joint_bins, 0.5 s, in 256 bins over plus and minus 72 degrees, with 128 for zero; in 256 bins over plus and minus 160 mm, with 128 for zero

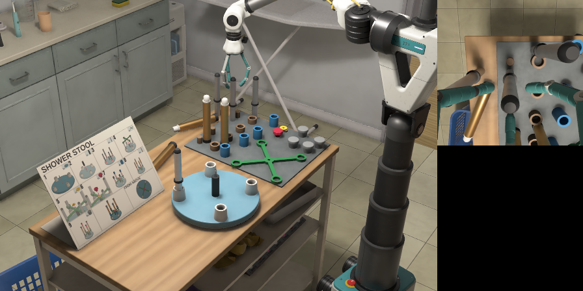R joints 75 123 -110 76 -72 61 57, 60 -781 189, 0 0 -100, 34 94 1, 53, tips 0 -33 200, 28 17 199, -28 17 199. Torso joints 541. Base. Camera 1700 924 1383, -57 -62 -54, -74 67 0

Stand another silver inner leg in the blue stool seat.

128 128 128 128 128 128 128 49 128 138 128 121 123 128 136 123 128 128 128 128 128
